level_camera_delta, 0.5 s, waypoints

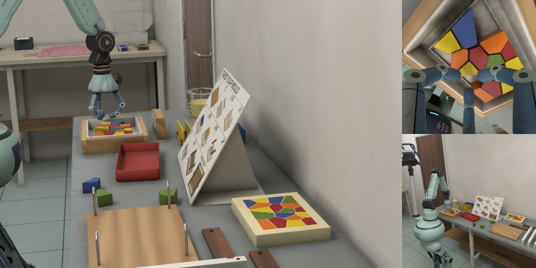R -333 509 2122, -1 100 -2, 50 -2 -86, 29, tips 0 -23 133, 19 12 133, -20 11 133. Base. Camera 586, -1 26 97, 100 3 0

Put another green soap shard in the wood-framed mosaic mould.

R502492493500500500509t500492500i507504500m493504500
